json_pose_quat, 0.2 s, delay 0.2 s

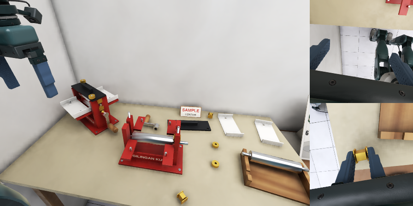R 445 -403 45, -6 25 -97, 97 25 1, 24. L 300 387 377, 0 0 -100, 0 -100 0, 110. Base. Head 19 33. Camera 113 29 527, 79 28 -55, 33 -94 0
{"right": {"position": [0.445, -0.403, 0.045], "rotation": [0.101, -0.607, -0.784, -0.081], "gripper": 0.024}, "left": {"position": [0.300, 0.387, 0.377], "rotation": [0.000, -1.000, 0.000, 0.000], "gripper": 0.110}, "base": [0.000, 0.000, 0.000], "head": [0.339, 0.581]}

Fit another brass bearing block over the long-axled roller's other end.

{"right": {"position": [0.445, -0.403, 0.104], "rotation": [0.101, -0.606, -0.784, -0.081], "gripper": 0.001}, "left": {"position": [0.299, 0.387, 0.377]}}
